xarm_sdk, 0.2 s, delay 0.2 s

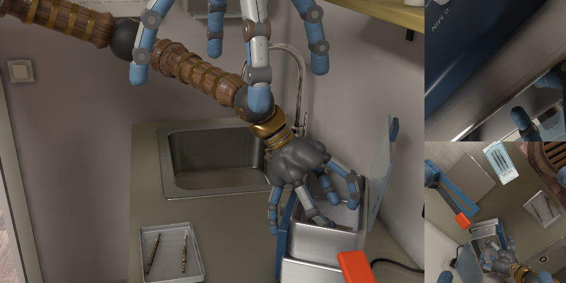R 596 -323 510, 0 0 -100, 0 100 0, 195, tips 0 -110 179, 109 0 179, 0 109 179, -109 0 179. L 870 -89 123, 54 -30 -79, 50 87 0, 74, tips 0 48 178, 138 0 162, 0 -46 178, -45 0 179. Camera 473 -830 649, 17 89 -41, 98 -19 0
right.set_servo_cartesian([595.8, -323.5, 509.9, -179.9, -0.1, -180.0])
right.set_gripper_position(850)
right.move_thumb(0.0, -109.6, 178.9)
right.move_index(109.4, 0.0, 179.0)
right.move_middle(0.0, 109.4, 179.0)
right.move_ring(-109.4, 0.0, 179.0)
left.set_servo_cartesian([870.4, -89.1, 122.8, 179.7, 38.2, 150.0])
left.set_gripper_position(324)
left.move_thumb(0.0, 48.2, 178.1)
left.move_index(138.1, 0.0, 161.6)
left.move_middle(0.3, -45.9, 177.9)
left.move_ring(-44.8, 0.0, 178.8)

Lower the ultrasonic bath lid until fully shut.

right.set_servo_cartesian([595.7, -323.5, 509.9, -179.9, 0.0, -180.0])
left.set_servo_cartesian([870.3, -89.3, 173.6, 179.7, 38.2, 150.0])
left.set_gripper_position(347)
left.move_thumb(0.0, 49.9, 179.0)
left.move_index(138.8, 0.0, 160.9)
left.move_middle(0.3, -49.2, 179.0)
left.move_ring(-44.9, 0.0, 178.7)
